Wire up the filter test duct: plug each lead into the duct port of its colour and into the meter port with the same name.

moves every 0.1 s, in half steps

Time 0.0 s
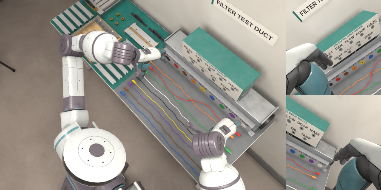C566 R551763314500600500580500560119t521486652i530630654m506630655e553764199 L483760399500600500420501440119t521514652i530370654m506370654e377761438

hold
B497500501
B487501502
B474501504
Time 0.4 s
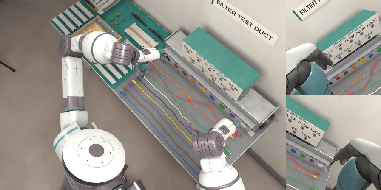C566 R550764314499600500580501560119t521486652i530630654m506630655e551764198 L481761398500600500420500440119t521514652i530370654m506370654e375761437

B461502506
B451502508
B443502509
B437502510
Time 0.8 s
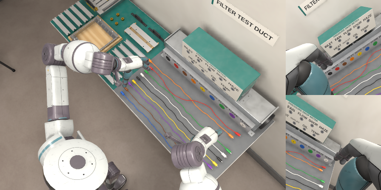C566 R530763305500600500579500562119t521486652i530630654m506630655e537764191 L459760388500600500421500438119t521514652i530370654m506370654e355761426

B434503511
B434503511
B437502510
B442502509
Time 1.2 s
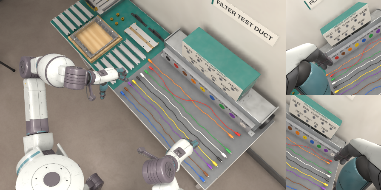C566 R506763293500600500577500564119t521486652i530630654m506630655e517764180 L432760374501600500423501436119t521514652i530370654m506370654e328761409

B450502508
B460502507
B472501505
B485501503
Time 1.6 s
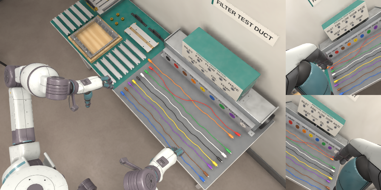C566 R492763286501600500576499565119t521486652i530630654m506630655e504764172 L417760365501600501424501434119t521514652i530370654m506370654e310761397

hold
hold
hold
hold
